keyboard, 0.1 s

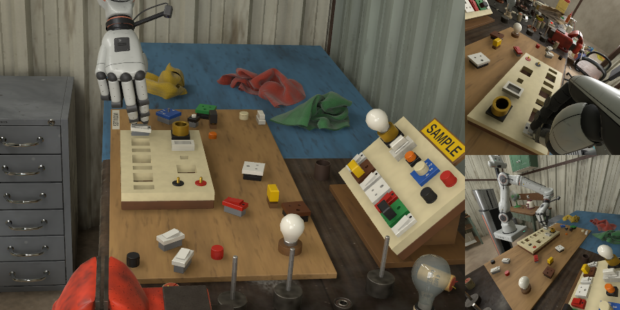R -176 658 1653, 13 99 2, 9 1 -100, 0, tips 22 60 176, 34 73 178, 9 72 177, -14 57 90, -30 56 81. Base. Camera 755, 2 41 91, 100 -6 0

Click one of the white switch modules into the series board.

> f4 ring 0 0 -1 little 0 0 -1
